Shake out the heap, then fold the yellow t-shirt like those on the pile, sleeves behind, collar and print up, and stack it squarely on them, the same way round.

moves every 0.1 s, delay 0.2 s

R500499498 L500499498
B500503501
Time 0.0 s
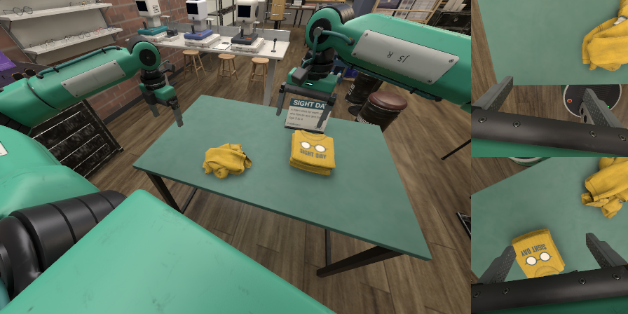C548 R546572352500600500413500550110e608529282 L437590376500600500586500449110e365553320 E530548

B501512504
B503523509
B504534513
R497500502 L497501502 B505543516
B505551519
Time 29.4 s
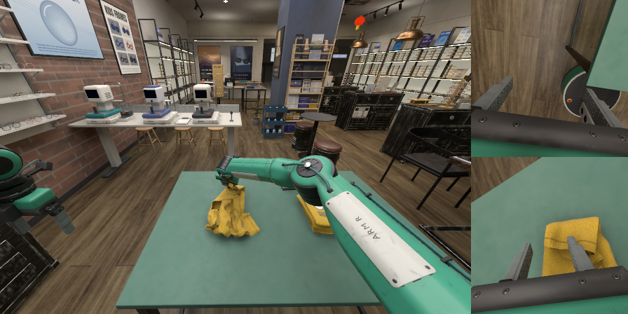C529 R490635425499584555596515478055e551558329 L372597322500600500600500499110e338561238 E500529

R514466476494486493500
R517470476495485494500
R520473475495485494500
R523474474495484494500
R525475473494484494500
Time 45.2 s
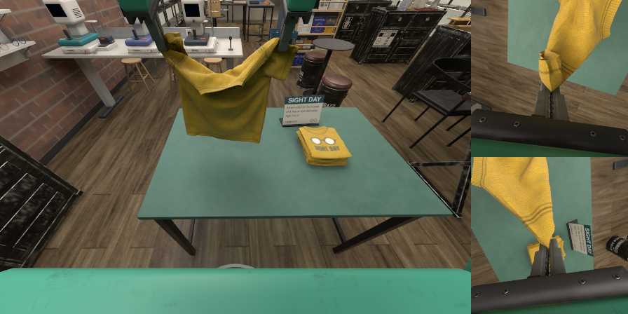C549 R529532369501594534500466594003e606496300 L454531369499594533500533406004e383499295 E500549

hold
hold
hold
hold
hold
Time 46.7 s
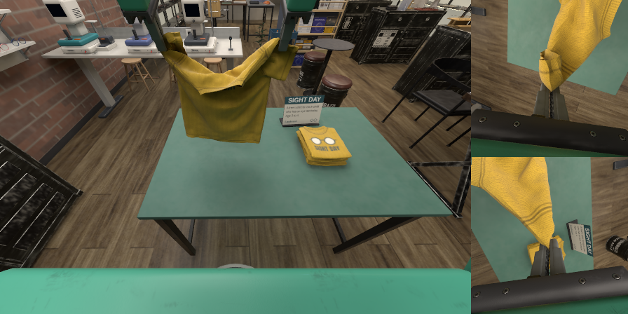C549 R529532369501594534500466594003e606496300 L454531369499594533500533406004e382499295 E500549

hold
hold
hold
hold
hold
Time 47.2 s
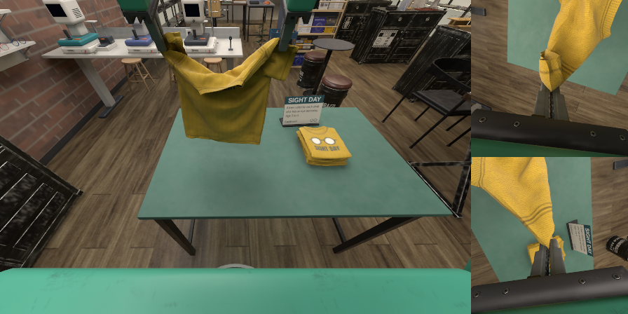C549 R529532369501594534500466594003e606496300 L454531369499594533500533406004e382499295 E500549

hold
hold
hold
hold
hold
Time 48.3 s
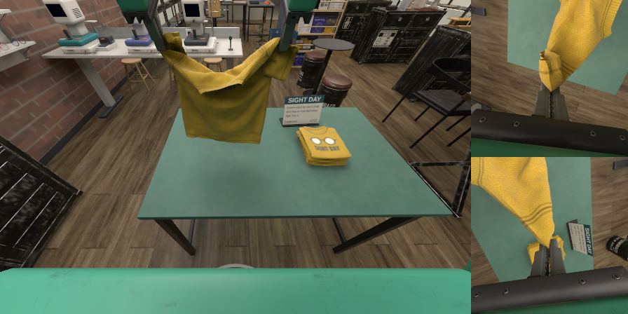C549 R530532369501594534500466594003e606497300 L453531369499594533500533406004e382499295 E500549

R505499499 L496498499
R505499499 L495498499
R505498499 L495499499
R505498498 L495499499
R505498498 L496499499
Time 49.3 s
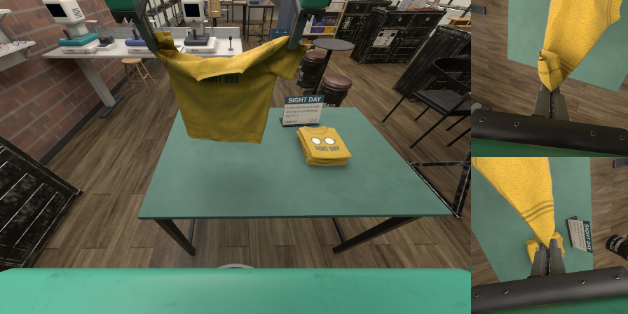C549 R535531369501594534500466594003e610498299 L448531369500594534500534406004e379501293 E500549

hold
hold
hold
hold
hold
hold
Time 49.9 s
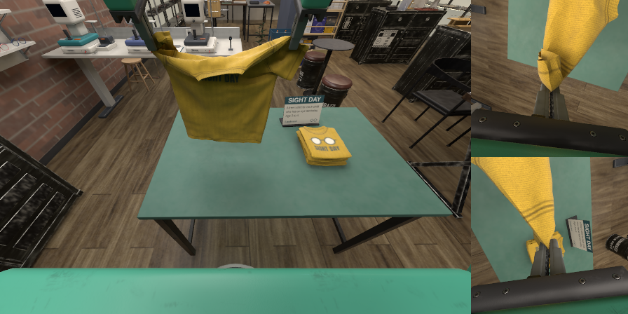C549 R535531369501594534500466594003e610498298 L447531369499594533500533406004e378501293 E500549

R502475506e490492500 L498474506
R504462511e485489500 L497461511
R503509501e502504503 L498508500e498503502
R502556492e518519505 L499556491e481520500
R501509501e501505503 L500509501e498504502
R500444511e479484500 L500445511500500500500e523482504
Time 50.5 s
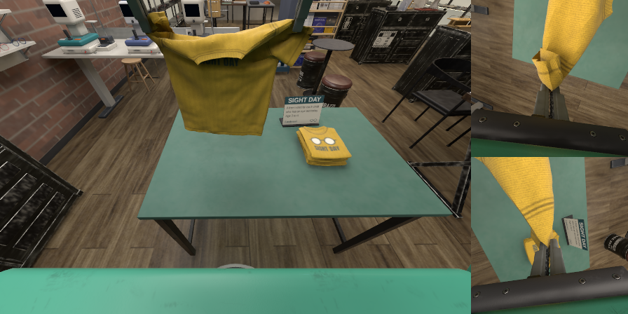C549 R536526372501594534500466594003e609496299 L447526371500594533500533406004e380500294 E500549

R500483498e494496501 L501483498e506495502
R500554484e518519503 L501554484e481520500
R500534492e511512502 L500534492e488513500
R500474504e491493500 L500474505e509491502
R500462503e487489500 L501462503
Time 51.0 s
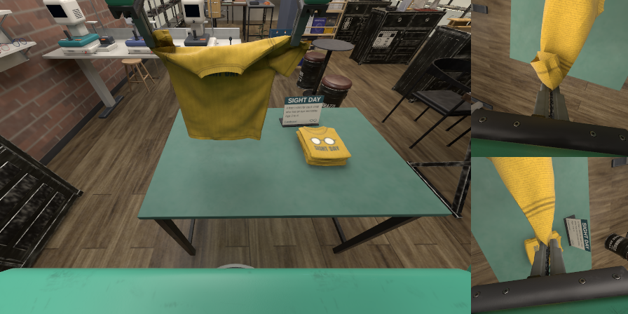C549 R536534371501594534500466594003e611499299 L446534371499594534500534406004e378502294 E500549

L501484498
hold
R500500500
hold
L500499499
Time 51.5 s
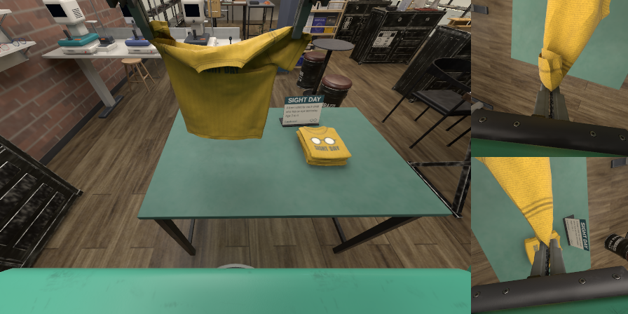C549 R536526372501594534500466594003e608496298 L447526371499594534500534406004e380499294 E500549

hold
hold
hold
hold
hold
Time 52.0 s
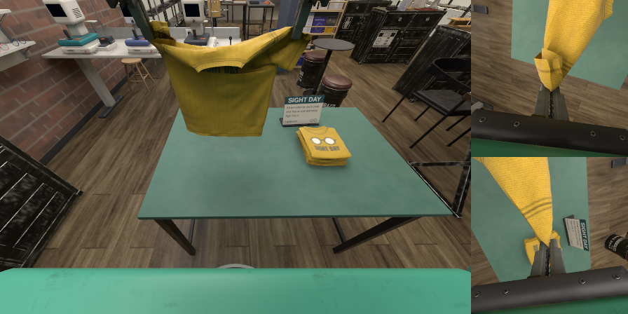C549 R536526372501594534500466594003e608496298 L447526372499594534500534406004e381499293 E500549

hold
hold
hold
hold
hold
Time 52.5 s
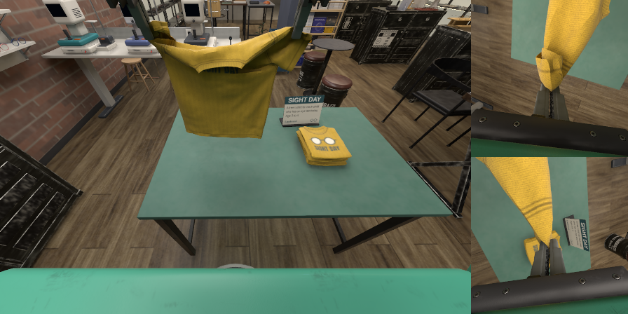C549 R536526372501594534500466594003e608496298 L446526372499594534500534406004e381499293 E500549

hold
hold
hold
hold
hold
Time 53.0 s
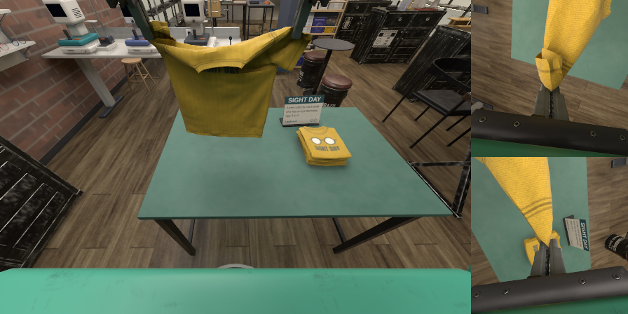C549 R536526372501594534500466594003e608496298 L447526372499594534500534406004e381499293 E500549

hold
R501499509 L500499509
R501500521501500500500 L500500521501500500500
R501502534 L499503533502500500500
R501504541502500500500 L499505540e519504520
R500505543 L499506543502500500500e521505521
R500506541503500500500 L500508542503500500500e522508522
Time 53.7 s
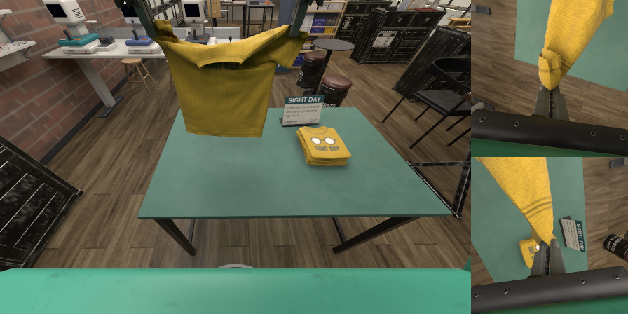C549 R536526380501594534500466594003e604498303 L446526380499594534500534406004e384501298 E500549

R501509540503500500500 L500511540503500500500e521511521
R501513539503500501500 L499514539503500500500e521513521
R501518538503500501500 L499519538504500500500e519515521
R501522535504500500500 L500524535504500500500e516517519
R501528528504500500500 L500530527504501500500e509518516
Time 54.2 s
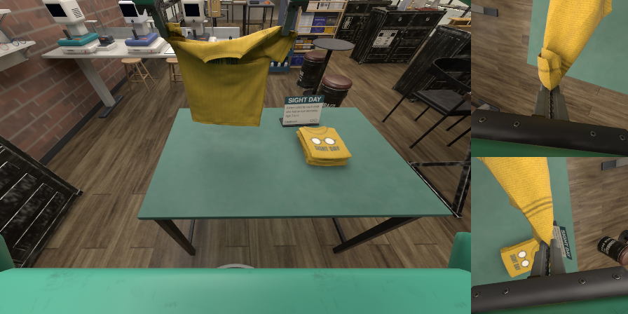C549 R536531403500593537500463593003e593503312 L446533403500593537500537407004e395505308 E500549

R501533518504500500500 L499535518504501500500e501519512
R500537506 L500539506503500500500e493519507
R500539496 L500541496e488518503
R501541489 L500542488e486516501
R500541485 L501541484499500500500e486516500
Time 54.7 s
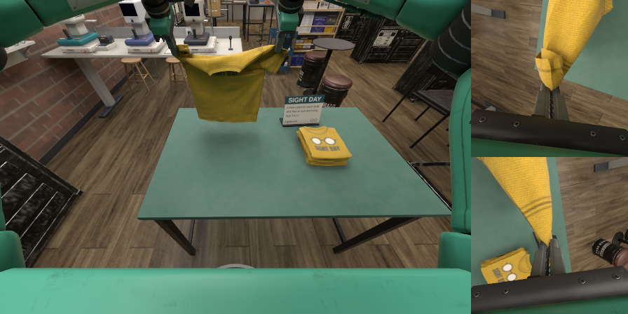C549 R536548416500591542500458591003e591512318 L445551416500591542500542409004e397514314 E500549

R501539479498500500500 L500538480497500500500e487513499
R501537475496500500500 L500536476496500500500e488511498
R500534471495500500500 L500533471496500500500e487510496
R500531467495500500500 L500531468495500500500e486510495
R500528465495500500500 L500527466495501499500e486508494
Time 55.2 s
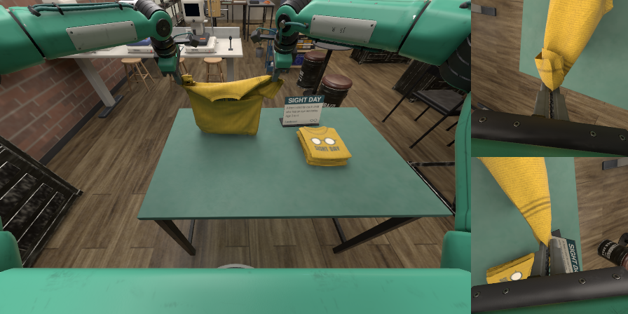C549 R536570408500592540500460592003e600518317 L445573408500592540500540408004e388520313 E500549

R500527464496500500500 L500526465496500500500
R501527463496500500500e513505495 L500525464496500500500
R500526462496500500500e512504495 L500525463495500500500
R500525462495500500500e511506496 L500524463495500500500
R500526462495500500500e510507497 L500524463496500500500
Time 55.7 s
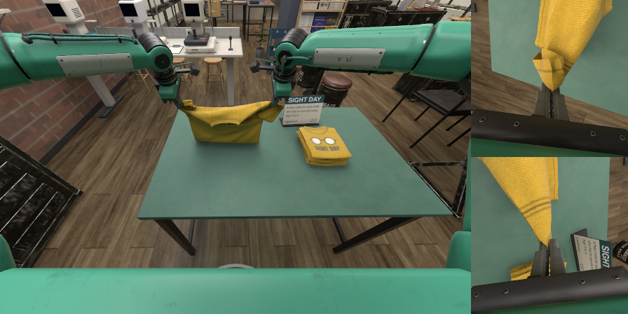C549 R536587390500595532500468595003e609521314 L445588390500594533500533406004e379524308 E500549

R500526463495500501500e509508498 L500525464495500500500
R500525463494500500500 L500525464494500500500
R501526462493500500500 L501525463493500500500
R500526461492500500500 L500525462492500500500
R500525461492500500500 L500524462492500500500e495508498
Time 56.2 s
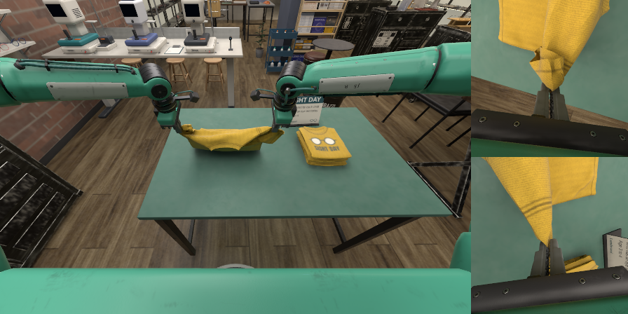C549 R536601370500597524499476597003e615524312 L445603371500597524500524403004e373528305 E500549

R500524461493500500500 L500523462493500500500e494507497
R500524460493500500500 L500522461493500500500e495508498
R501523461493500500500 L500522462492500500500e496508499
R501521464493500500500 L500519465493500500500
R500518467493500500500e501508502 L500517468494500500500
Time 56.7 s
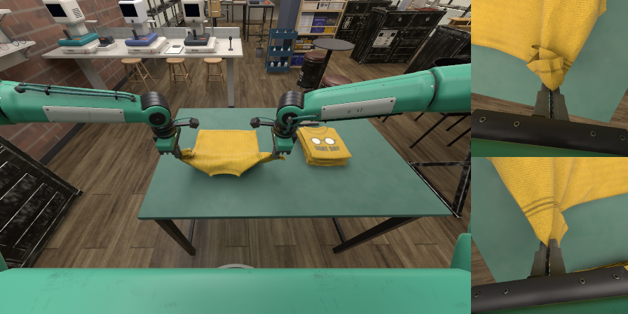C549 R536616349500599511499489599003e618529312 L445616351500599511500511401004e368532302 E500549

R500513474495500500500e499505502 L501512474495500500500
R500509481497500500500e501504501 L500509481496500500500
R500505490 L500504490
R500501496499500500500
hold
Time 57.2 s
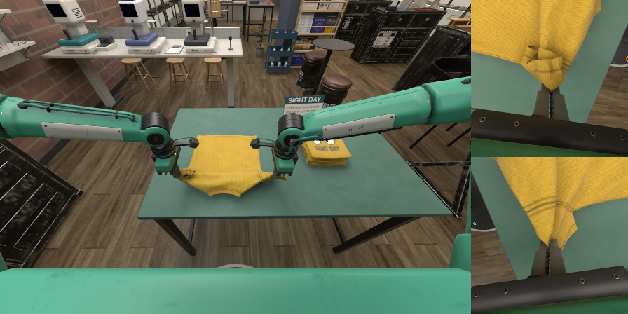C549 R536625334500600501500499600003e620533312 L445625336500600501500501400004e366536302 E500549

L500499499
hold
hold
hold
hold
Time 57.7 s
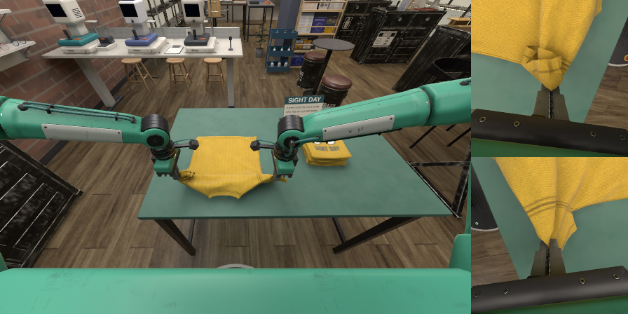C549 R536625333500600500500500600003e620533312 L445625335500600500500500400004e366536302 E500549

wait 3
R501503495 L500503495
R500507491 L501507491
R500512490 L501512490
R500517491 L500516491
R500520494 L500519494
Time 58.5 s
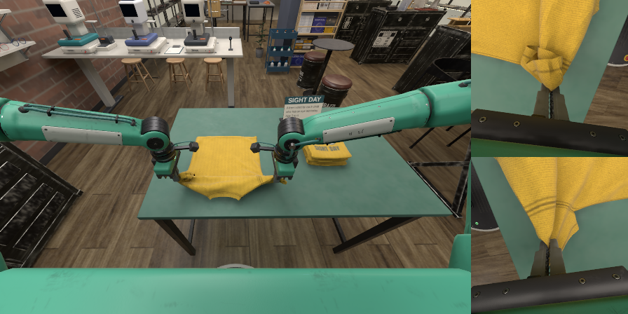C549 R536627331500600500500500600003e620534312 L446627334500600500500500400004e366537302 E500549

R500521497 L500520498
R501519499 L500519499
R501517499e495508505 L500516499
R500513499 L501512499
R500509499 L501508499
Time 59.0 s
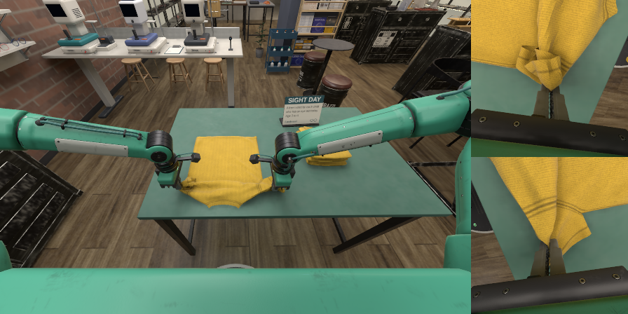C549 R536637329500600500500500600003e618540315 L445637332500600500500500400004e367542304 E500549

R500505499 L500504499
L500501499
hold
hold
hold
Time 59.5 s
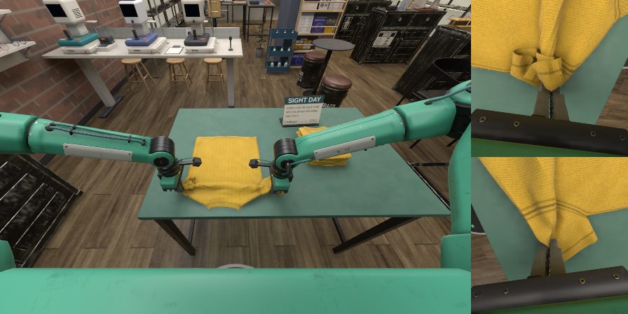C549 R536642329500600500500500600003e617542316 L446642332500600500500500400004e367545305 E500549

hold
hold
R500500500
hold
hold
hold
R500500499500500500513 L500500499500500500513
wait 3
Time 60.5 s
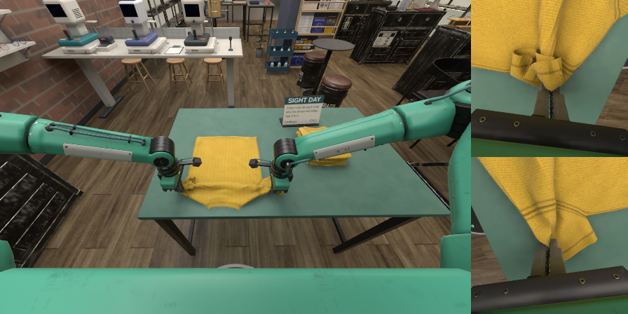C549 R536642329500600500500500600011e617542316 L445642332500600500500500400009e367545305 E500549

hold
hold
R501499499500500500517 L501499499500500500516
hold
hold
hold
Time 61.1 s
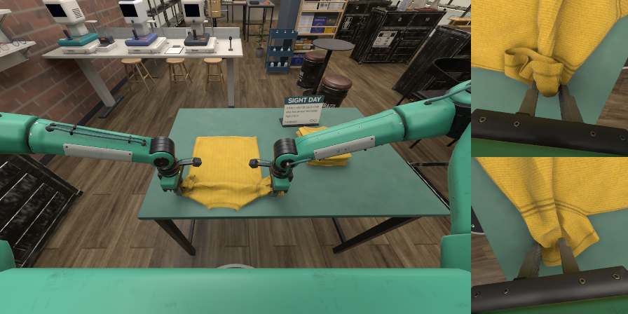C549 R536642329500600500500500600034e617543316 L446642331500600500500500400033e368545305 E500549

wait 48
R500489499500500500503 L499489499500500500504e500493498
R501478499500500500510 L498478499500500500510e497487494
R505467498 L497467499e494484490
R508460498 L495462500e491482487
R514459499 L493462501
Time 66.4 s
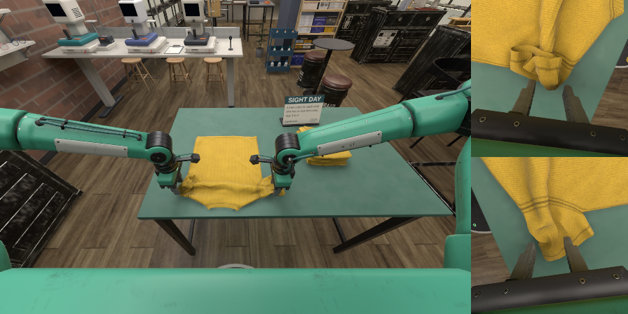C549 R537636329500600500500500600043e618540314 L445635331500600500500500400043e367541303 E500549

R520462501 L492465501
R528467502 L490470502
R533472502e527491470 L489475503
R533478503e526494471 L490481503
R531483503 L491486503
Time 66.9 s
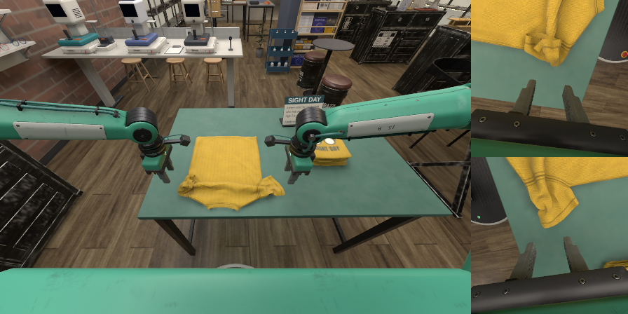C549 R548616330500600500499500600043e629531303 L440617333500600500500500400043e361534295 E500549

R525489502 L492491503
R518493502 L495495502
R510496501 L497497500
L499499499
hold
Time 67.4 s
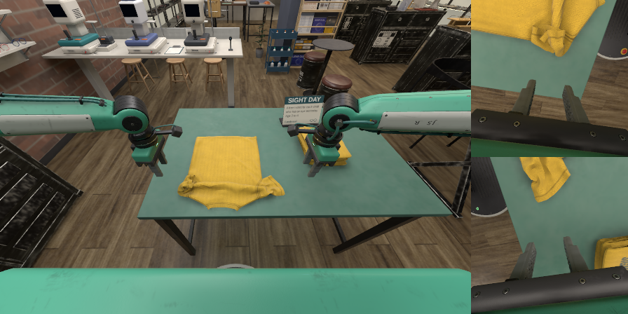C549 R561609332500600500500500600043e640530290 L436611334500600500500500400043e358532291 E500549

hold
B501500500
B508502500
B522505500
B534507500
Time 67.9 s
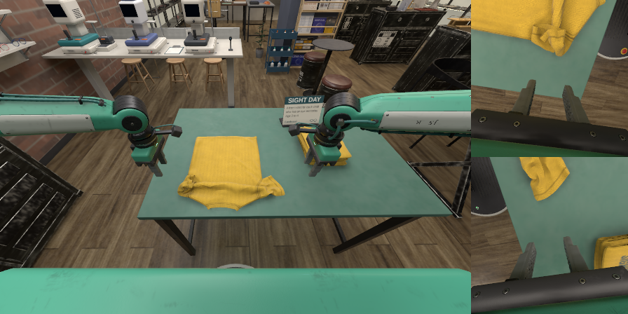C549 R561609332500600500500500600043e641530289 L436611334500600500500500400043e358532291 E500549

B540508501
B540507501
B532506500
B517503500
hold
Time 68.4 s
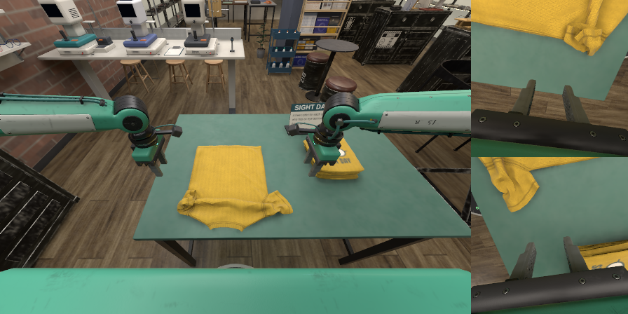C549 R561609331500600499500501600043e641530286 L436612334500600499500499400043e359532288 E500549

hold
hold
hold
hold
hold
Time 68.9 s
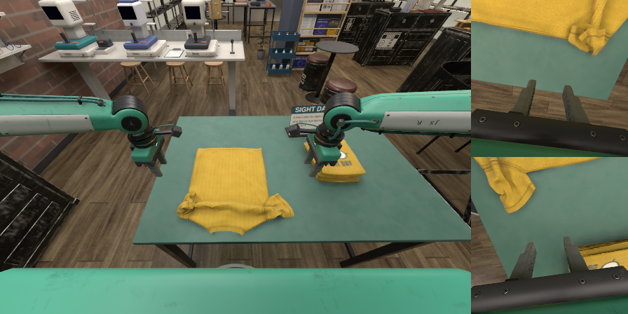C549 R561609332500600500500500600043e641530290 L436611334500600500500500400043e358532291 E500549

hold
hold
hold
R499500499500499500505 L501500501500499500506
R494500495500496500500 L504500505500496500500
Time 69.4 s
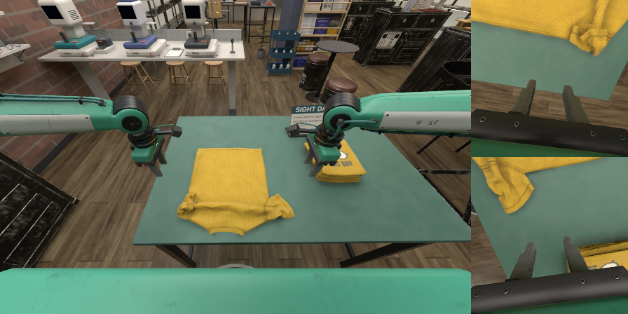C549 R561609332500600500500500600043e641530289 L436611334500600500500500400043e358532291 E500549

R488499491500492500508 L508499510500492500513
R481499488500488500500 L513499516500488500500
R476500485500485500508 L516500521500484500509
R474501484500483500500 L518500523501483500500
R475502484500483500509e483495518 L518501521501483500508e522495521
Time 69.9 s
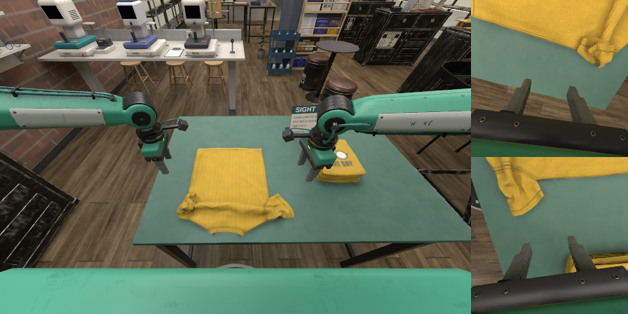C549 R555609328500600500485500599064e638529292 L441611340500600500514500401065e362532295 E500549

R474502484500483501500e481495518 L518501520500483500500
R474502484500482501508 L519501520500483500508
R474503485500483500500 L520502520501483500500
R474504486500483500508 L520502520501483500509
R473504486500483501500 L520502519500483500500
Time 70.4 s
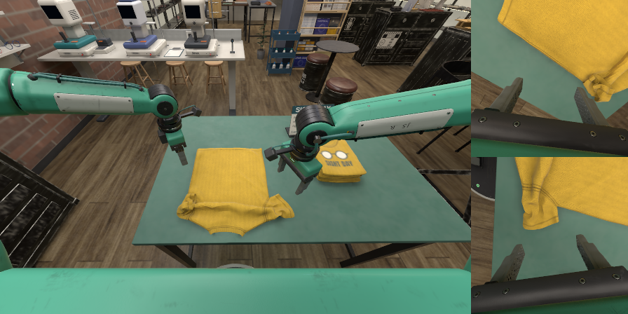C549 R541611320500600500454500589082e629527302 L451612352500600500545500411081e373530306 E500549

R473505486500483501509e473500520 L520502519500483500508
R473505486500483500500e471498520 L520503518501483500500
R473505487500483500508e471500519 L521504517501483499508e525501516
R473506488500483500500 L521504517501483499500
R473506488500483501504 L521503518501483500504
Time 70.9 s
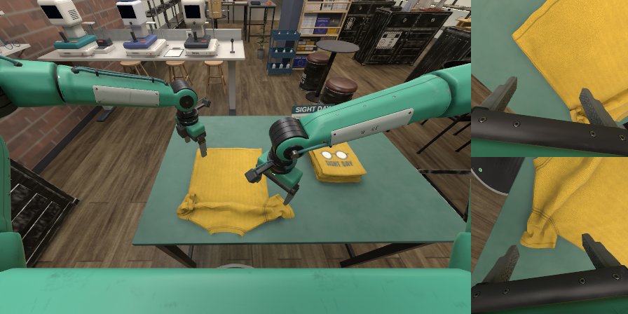C549 R526614312501600500428501569106e615526313 L462614363500600499572500430106e386530316 E500549

R473507487500483501500 L522504517500483500500
R472507487500483500500 L524506517500483500500
R468509488500483500500 L526508518501483500500e532506515
R465512488500483501500 L529511518501483500500e535508515
R465515487500483501500 L530515517501483500500e536514515
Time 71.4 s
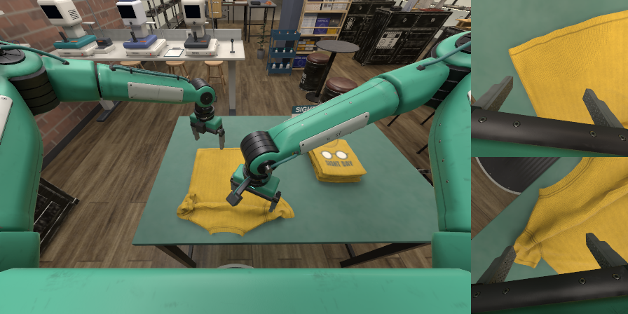C549 R511618306501600500410501543110e597528323 L474618373500600499590500457110e400532323 E500549

R467517488500483500500 L529518516501483500500e535516513
R471520490501483500500 L525520514501483500500e532517511
R477523492501484501500 L520522510501484500500e527518509
R487526494500487501500 L512526505501487499500e518519507
R495528497500491500500 L505528502501491499500e511519505
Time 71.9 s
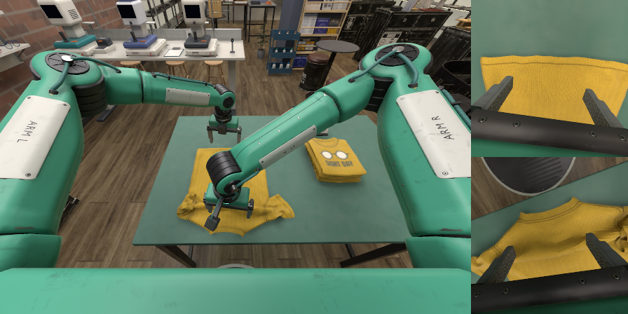C549 R494628300501600500401501511110e574535330 L489627382500600500599500489110e418538330 E500549

R499525499500495500500 L501525500e507518504
R500520499 L500520499500499500500e504515502
R500511499 L500510499
hold
hold
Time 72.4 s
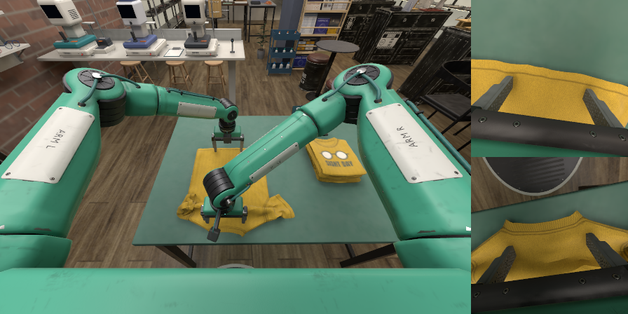C549 R491641299500600500400500500110e567544332 L491641383500600500600500500110e424546332 E500549

L500499499
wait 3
L501499500
hold
L500499499
hold
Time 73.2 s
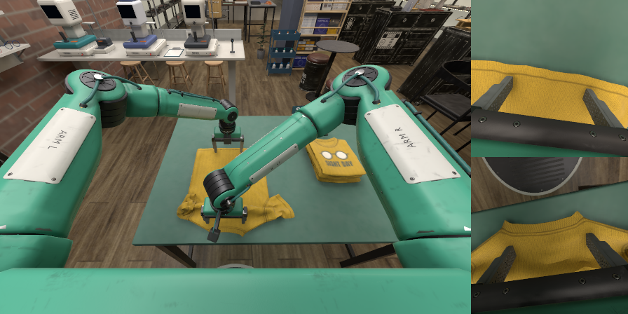C549 R491641300500600500400500500110e567545333 L491641383500600500600500500110e424547332 E500549

hold
R500500499
R500501499 L500500499
L500501499
R501501499 L500502499
R501502499
L501501499
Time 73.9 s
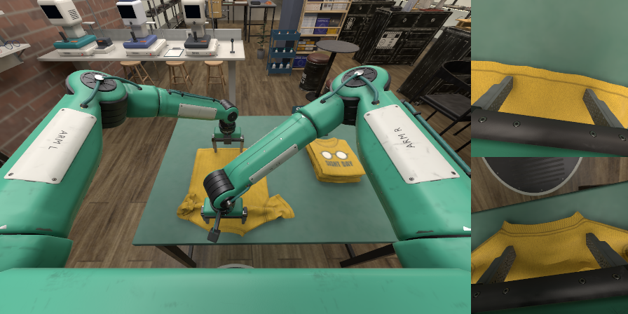C549 R491641300500600500400500500110e567545333 L491642383500600500600500500110e424547332 E500549

R500501499 L501501499
R500501499 L500502499
R500502499
L500502499
R500501499 L500502501
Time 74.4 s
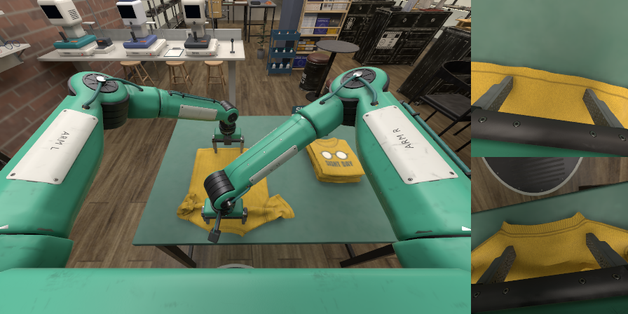C549 R491642300500600500400500500110e567546333 L491643383500600500600500500110e424548333 E500549

R500501499 L500501503
R500502499 L500501506
L500501507
L500502507
L500502507
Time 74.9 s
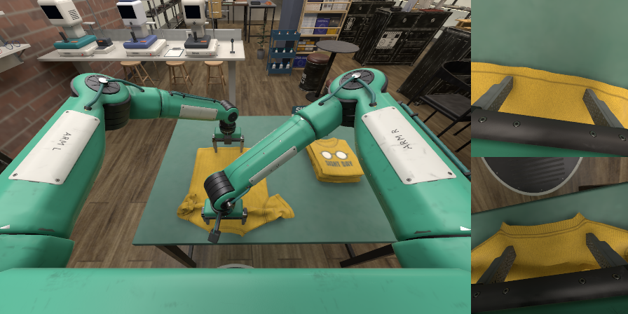C549 R491643300500600500400500500110e567546333 L491643385500600500600500500110e425549333 E500549

L500501507
L500501507
L500501507
L500501507
L500501507
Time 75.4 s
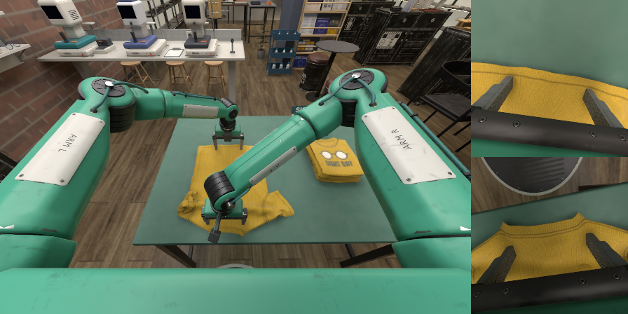C549 R491643300500600500400500500110e567546333 L491643389500600500600500500110e427551333 E500549

L500501507
L500501506
hold
hold
R500500499
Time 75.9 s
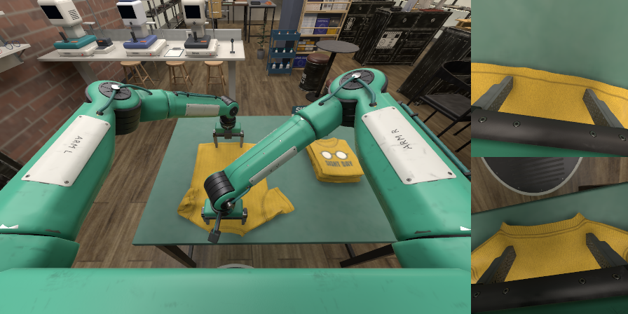C549 R491643300500600500400500500110e567546333 L491643393500600499600500500110e429553334 E500549

hold
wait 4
R500489500500500500496 L499492499501500500496
R498477500500500500490 L497483499501500500490
R492465502500500500486 L491472499500500500490
R485459505500500500476 L482467498500500500467e484482497
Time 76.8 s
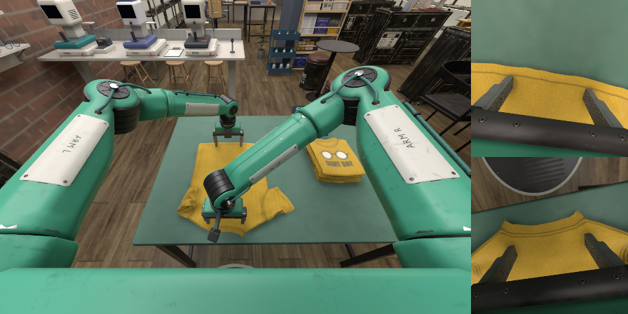C549 R491640300500600500400500500100e567545332 L491641393500600500600500500100e429552333 E500549

R474465512 L470470497e474480494
R465475519500500500490 L460478496500500500473e467485492
R461484524 L454485497e466489491
R461489524500500500493 L453490497499500501490
R464493523 L457493497
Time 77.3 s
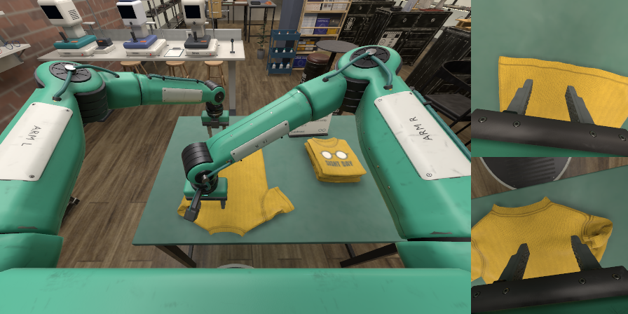C549 R478623307500600500400500500066e563536331 L476627393500600501600500500052e416542331 E500549

R468496521501500500496 L462496496500500500495
R475498516 L471497497
R482498511 L479498498
R492499505500500501500 L490499498
R499499501 Le502499501
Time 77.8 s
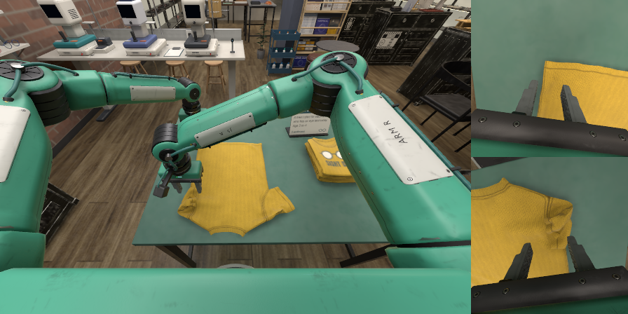C549 R461620318501600500400501500055e550538331 L456624391501600501600499500037e399539325 E500549

hold
hold
hold
hold
R501500498500504500500
